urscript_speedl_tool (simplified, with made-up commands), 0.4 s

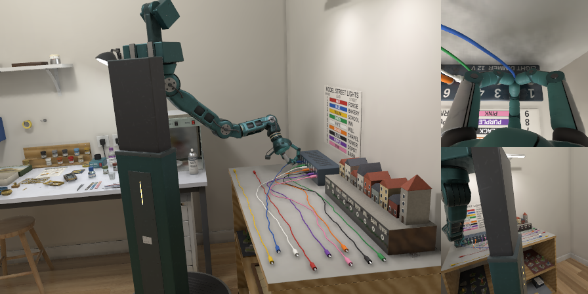R 350 531 1763, 62 78 5, 32 -31 90, 1, tips 0 -10 137, 9 5 137, -5 3 134. Base. Camera 572, -2 24 97, 100 7 0

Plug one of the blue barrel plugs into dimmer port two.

speedl(in_tool([0.018, -0.011, -0.011, 0.00, 0.00, 0.00]), a=5)
rq_move(255)
set_thumb([0.000, 0.000, 0.000])
set_index([0.004, 0.002, 0.001])
set_middle([0.000, 0.000, 0.000])
set_base([0.000, 0.000, 0.000])
